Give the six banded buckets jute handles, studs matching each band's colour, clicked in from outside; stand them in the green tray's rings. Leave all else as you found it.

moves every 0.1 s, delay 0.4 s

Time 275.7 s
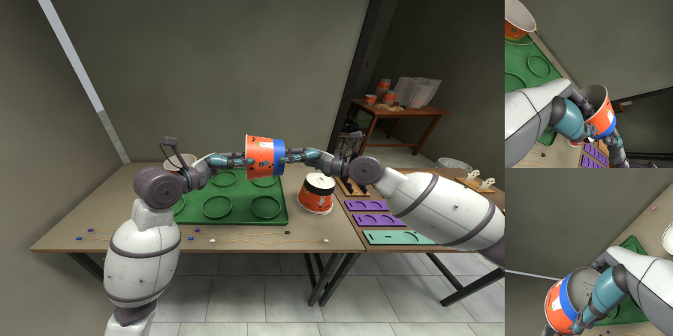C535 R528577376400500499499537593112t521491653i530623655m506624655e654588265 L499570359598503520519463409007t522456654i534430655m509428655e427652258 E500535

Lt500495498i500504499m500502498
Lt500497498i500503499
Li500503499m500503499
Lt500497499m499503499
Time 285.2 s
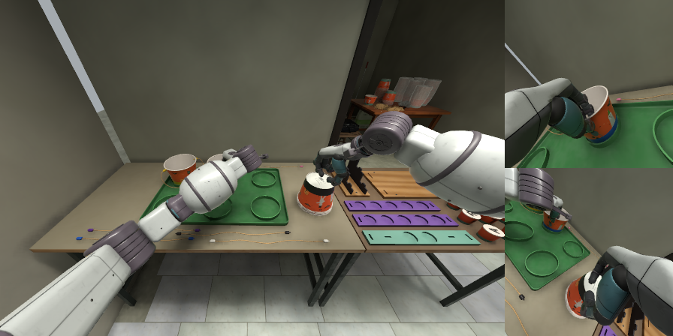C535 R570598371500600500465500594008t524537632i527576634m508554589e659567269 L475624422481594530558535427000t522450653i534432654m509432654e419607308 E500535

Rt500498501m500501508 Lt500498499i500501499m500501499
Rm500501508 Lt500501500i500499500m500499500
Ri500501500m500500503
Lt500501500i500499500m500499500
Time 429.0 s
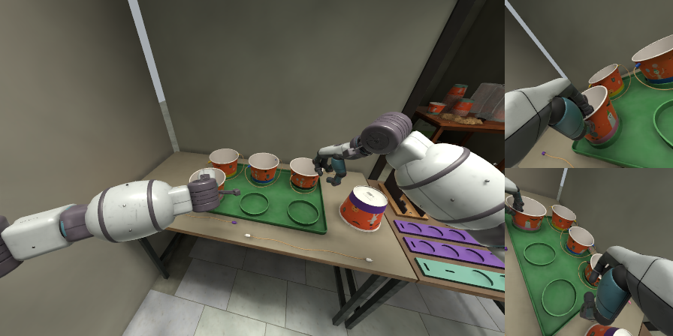C535 R569598372500600500465500594011t524535633i526578635m508554592e649591271 L458625385487592537530539413000t521452653i534433654m509434654e368580290 E500535

Rm500500502 Lt500504500i500496500m500496500
Lt500508500i500492500m500491500
Lt500508500i500492500m500491500
Lt500505500
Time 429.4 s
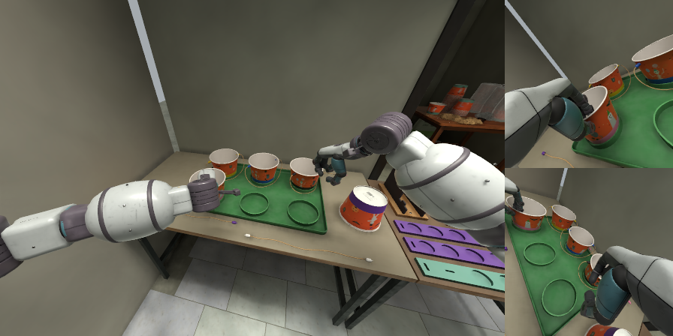C535 R569598372500600500465500594009t524537633i526578635m508554592e649591271 L458625385487592537530539413001t521454653i534432655m509432655e368580290 E500535

hold
hold
L500499500
L500495500
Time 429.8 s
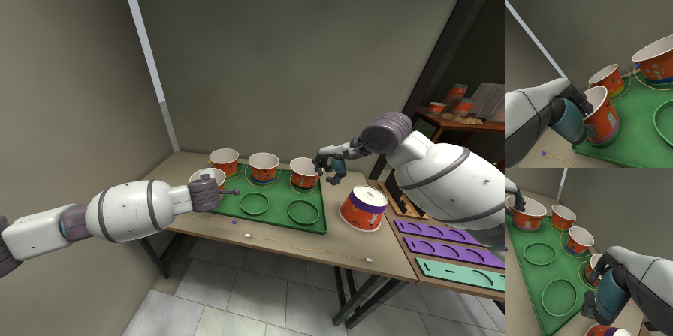C535 R569598372500600500465500594010t524537633i526579635m508554593e649591271 L458625385487592537530539413017t521461653i534424654m509423655e368580290 E500535

L500489499
L501480499
L501471498e499487504
L501464498e498483505
L500462498e499482505
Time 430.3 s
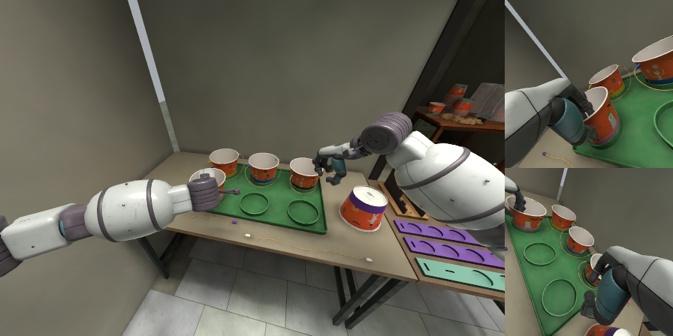C535 R569598372500600500465500594010t524537633i526579635m508554593e649591271 L458622384487592537530539413018t521462653i534423655m509423655e367579290 E500535

L500468499
L500476500
L500489500
hold
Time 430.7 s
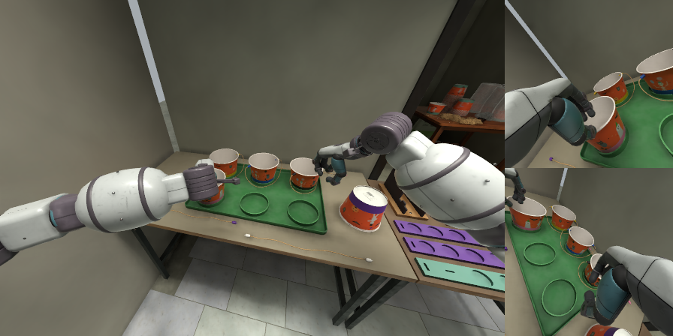C535 R569598372500600500465500594010t524537633i526579635m508554593e649591271 L458609384487592537530539413018t521462653i534423655m509423655e367573292 E500535

hold
hold
B504499500
B516496499
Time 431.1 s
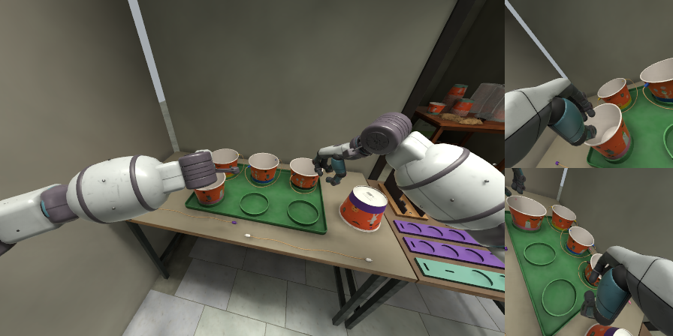C535 R569598372500600500465500594010t524537633i526579635m508554593e649591271 L458602384487592537530539413018t521462653i534423655m509423655e367571293 E500535

B531492499
B544489498
B553487498
B557486498
B554486498
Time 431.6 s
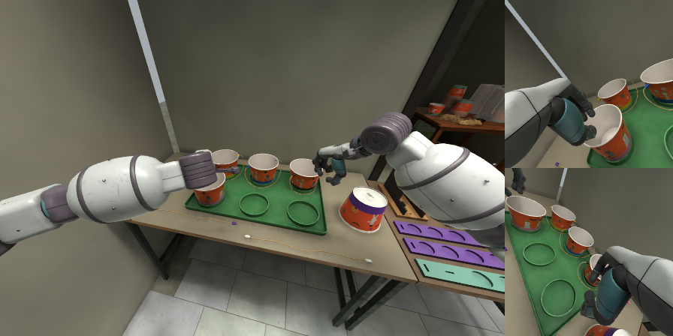C535 R570597372500600501465499594010t524537633i526579635m508554593e650592276 L458601384488592538530540413018t521462653i534423655m509423655e368571297 E500535

B546488498
B534492499
B520495500
hold
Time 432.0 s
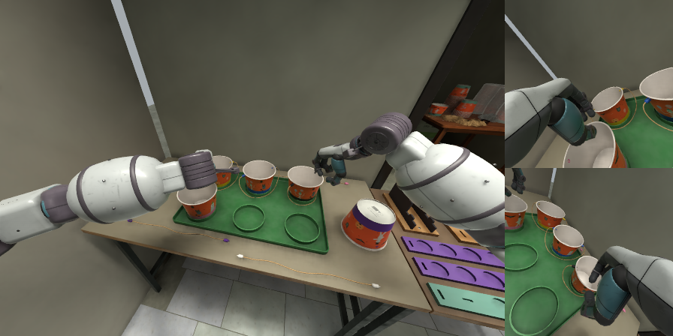C535 R569598372500600500465500594010t524537633i526579635m508554593e649591273 L458603383487592537530539413018t521462653i534423655m509423655e367571295 E500535

hold
hold
hold
hold
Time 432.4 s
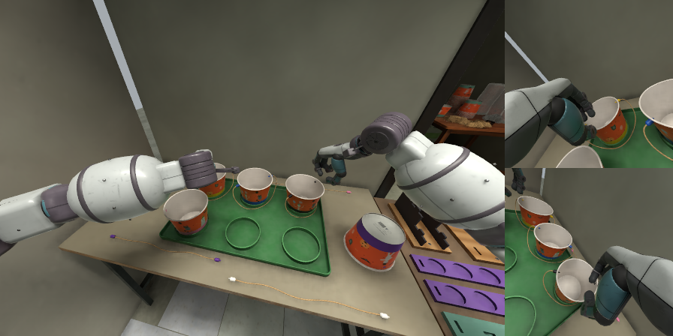C536 R569599371500600499465501594010t524537633i526579635m508554593e648591270 L458603383487592536530538413018t521462653i534423655m509423655e366571291 E500535

hold
hold
hold
hold
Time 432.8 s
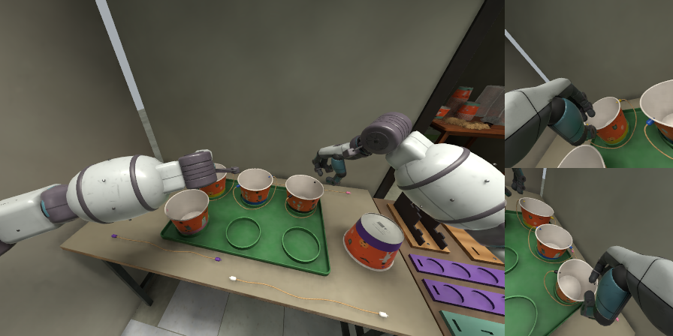C535 R569598372500600500465500594010t524537633i526579635m508554593e649591272 L458602384487592537530539413018t521462653i534423655m509423655e367571293 E500535

hold
Rt500499501i500501502
Rt501492509i499511511m500498509
Rt501476519i500527519m498514538
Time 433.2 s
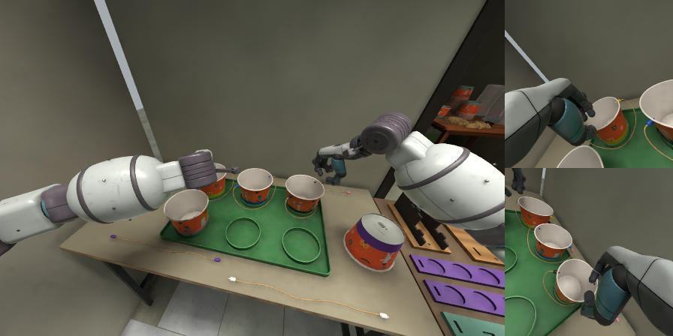C535 R569598372500600500465500594010t524537633i526579635m508554593e649591272 L458602384487592537530539413018t521462653i534423655m509423655e367571293 E500535

Rt500460518i503542516m499549557
Rt499463511i505539507m501567549
Rt497472501i507522500m502557524
Ri506507499m502530505
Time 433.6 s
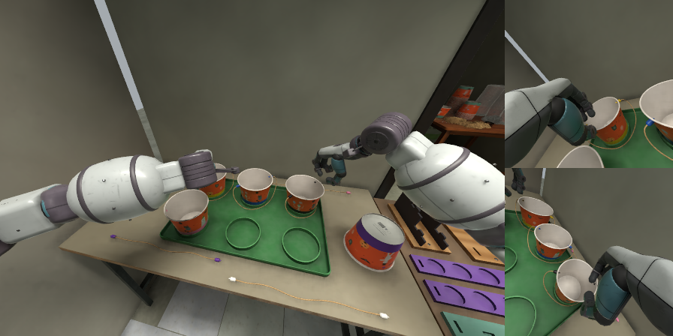C535 R569598372500600500465500594016t524533638i525586642m508553598e649591271 L458602384487592537530539413018t521462653i534423655m509423655e367571292 E500535

Ri504502500m501515500
Rt499497499m500510500
hold
Rm500503500
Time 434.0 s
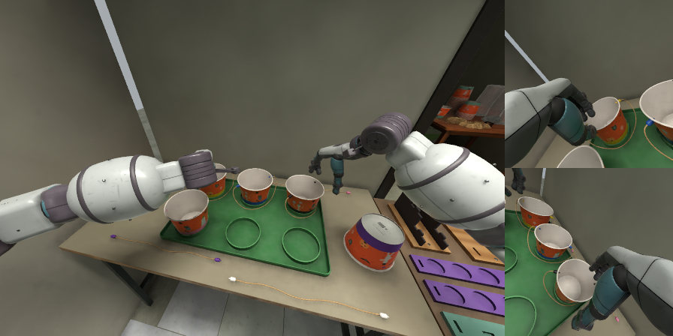C535 R569598372500600500465500594112t523491653i531628654m508618654e649591271 L458602384487592537530539413018t521462653i534423655m509423655e367571293 E500535

hold
hold
hold
hold
